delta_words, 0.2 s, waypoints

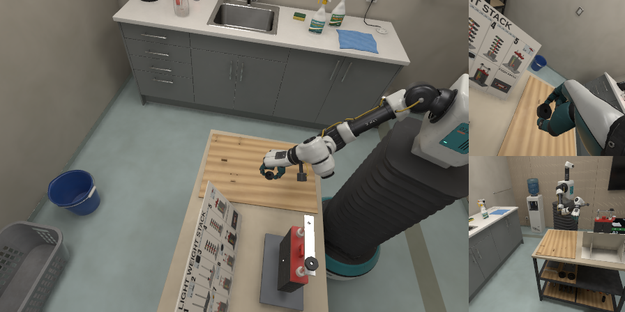R 191 792 506, -2 100 2, -96 -2 29, 19, tips 15 22 124, 15 67 125, 7 45 63, -10 42 56, -22 42 51. Base. Camera 1048, 6 80 60, 100 -7 0

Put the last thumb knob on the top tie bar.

R right 9 up 29 near 39 ccw 10 close 15t501511498i502488497m500499501r500500501l501499501 B500500500
